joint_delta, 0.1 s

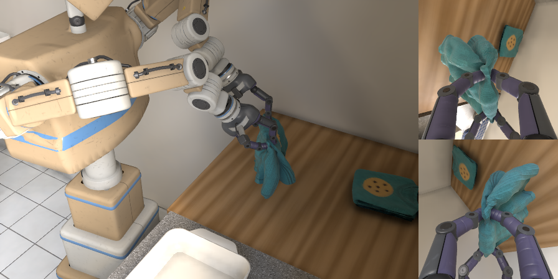R joints 117 10 -110 92 -44 -7 -28, 529 7 1114, 55 43 -72, -70 -24 -67, 2, tips 0 -11 146, 0 8 146. L joints 135 -4 -123 106 -63 -5 31, 494 107 1114, 67 10 -74, 70 24 67, 0, tips 0 7 144, 0 -10 144. Torso joints 542. Base. Camera 700 -821 1720, -30 76 -58, 93 37 0

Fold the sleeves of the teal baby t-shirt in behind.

R500500500500500499501498t500534478i500456464 L500500500500500500500499t500471480i500539472 B500500500
